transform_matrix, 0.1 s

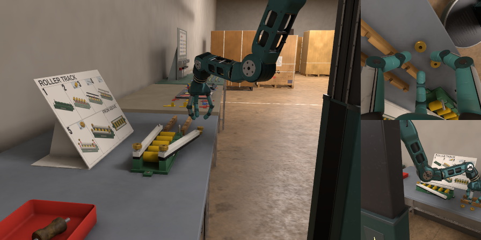R 350 -357 68, 0 2 -100, -27 96 2, 42, tips 0 -29 152, 25 14 152, -25 15 152. Base. Camera 346 901 349, 7 -97 -23, -100 -7 0
matrix: -0.964 -0.267 0.001 0.350 -0.267 0.963 0.020 -0.357 -0.006 0.020 -1.000 0.068; gripper: 0.042; thumb: 0.000 -0.029 0.152; index: 0.025 0.014 0.152; middle: -0.025 0.015 0.152
base: 0.000 0.000 0.000

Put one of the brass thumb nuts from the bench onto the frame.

matrix: -0.955 -0.296 -0.002 0.343 -0.296 0.955 0.004 -0.364 0.001 0.004 -1.000 0.055; gripper: 0.041; index: 0.026 0.015 0.152
